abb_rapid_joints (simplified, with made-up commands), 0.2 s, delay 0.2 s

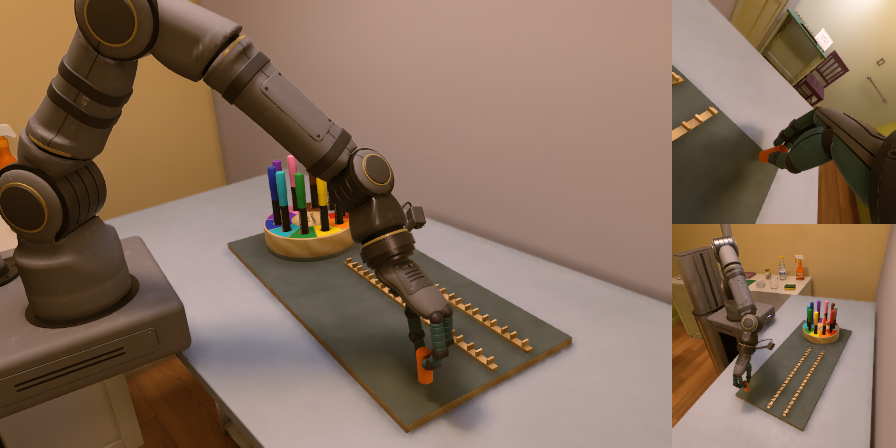R joints 42 31 5 106 118 -36 -78, 390 -350 80, 0 0 -100, 0 -100 0, 10, tips 13 29 104, 18 50 105, 3 52 106. Torso joints 552. Base. Camera 63 -745 474, 44 80 -40, 86 -51 -7
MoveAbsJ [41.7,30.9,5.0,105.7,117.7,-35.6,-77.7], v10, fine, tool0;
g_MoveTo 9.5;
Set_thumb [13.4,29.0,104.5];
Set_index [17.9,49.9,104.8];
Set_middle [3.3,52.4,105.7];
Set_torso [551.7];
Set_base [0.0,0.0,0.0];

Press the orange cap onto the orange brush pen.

MoveAbsJ [34.6,19.6,12.4,109.9,126.0,-49.0,-77.0], v300, fine, tool0;
g_MoveTo 0.0;
Set_thumb [13.5,38.5,101.5];
Set_index [17.9,44.9,103.8];
Set_middle [3.7,46.8,103.6];
Set_base [-0.1,-0.1,0.0];
